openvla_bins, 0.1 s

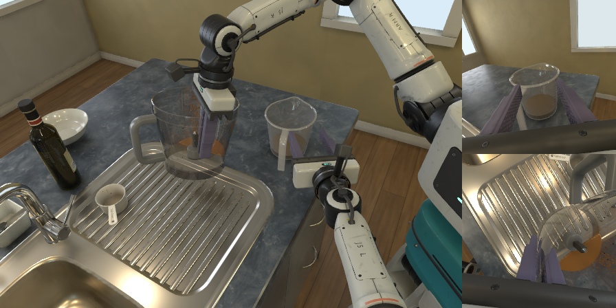R -60 -8 756, -16 79 59, -34 -60 72, 8. L 185 -41 816, -5 -54 84, 100 -8 1, 64. Camera 689, -6 -73 -68

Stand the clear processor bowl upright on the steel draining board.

129 135 125 132 119 118 0 128 128 128 128 128 128 128
